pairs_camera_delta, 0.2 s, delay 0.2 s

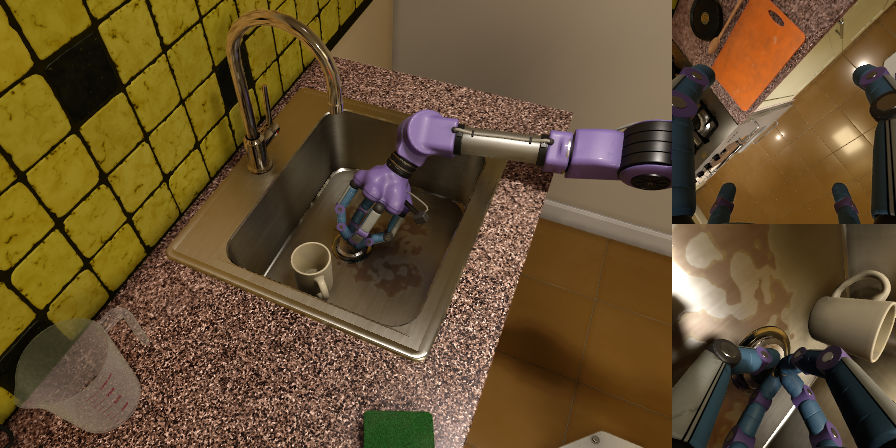R 32 30 1130, -52 77 37, -85 -50 -15, 10, tips 0 -20 176, 7 -2 171, -3 9 172, -22 5 177. L 183 353 234, -36 53 76, 43 -63 65, 195, tips 0 110 179, 110 0 179, 0 -110 179, -110 0 179. Camera 1674, -6 -62 -78

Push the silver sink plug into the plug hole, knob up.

R: position x=+0 y=+1 z=+0 rotation rx=+0.0 ry=+0.4 rz=-0.3 grip=-10 thumb thumb_x=+1 thumb_y=+10 thumb_z=-5 index index_x=-5 index_y=+2 index_z=-3 middle middle_x=+3 middle_y=-7 middle_z=-4 ring ring_x=+19 ring_y=-5 ring_z=-10 | L: position x=-1 y=+0 z=+1
